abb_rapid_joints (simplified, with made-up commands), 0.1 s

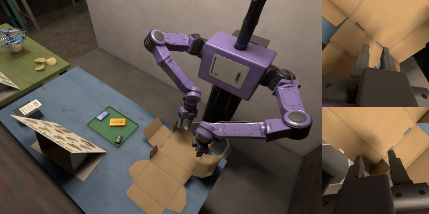R joints 116 25 52 126 -90 -64 64, 415 -59 126, 32 6 -95, 80 -55 23, 48. L joints 98 29 67 95 -60 -84 34, 500 91 119, -1 1 -100, -82 -58 0, 24. Torso joints 774. Base. Camera 983 193 1017, -51 -38 -77, -62 79 2
T_ROB_R: MoveAbsJ [115.6,25.3,51.6,125.7,-90.4,-64.0,64.4], v10, fine, tool0;
T_ROB_R: g_MoveTo 48.0;
T_ROB_L: MoveAbsJ [97.9,28.8,67.3,95.3,-59.9,-84.4,33.7], v10, fine, tool0;
T_ROB_L: g_MoveTo 24.4;
Set_torso [774.3];
Set_base [0.0,0.0,0.0];

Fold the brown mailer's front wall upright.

T_ROB_R: MoveAbsJ [111.4,21.4,50.0,127.9,-104.1,-62.5,64.1], v200, fine, tool0;
T_ROB_L: MoveAbsJ [95.3,27.7,68.1,94.1,-62.4,-83.7,21.3], v150, fine, tool0;
